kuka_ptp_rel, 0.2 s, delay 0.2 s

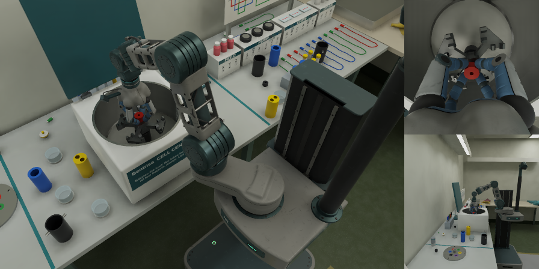R joints 65 20 12 112 0 56 62, 166 -495 199, 0 0 -100, -84 -55 0, 27, tips 0 -23 156, 23 0 156, 0 23 156, -23 0 156. Torso joints 591. Base. Camera 494 269 1053, -40 -50 -77, -77 64 -1

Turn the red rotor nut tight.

PTP_REL {A1 -3.27, A2 4.31, A3 1.22, A4 -1.64, A5 0.53, A6 0.78, A7 21.69}
GRIP(12.3)
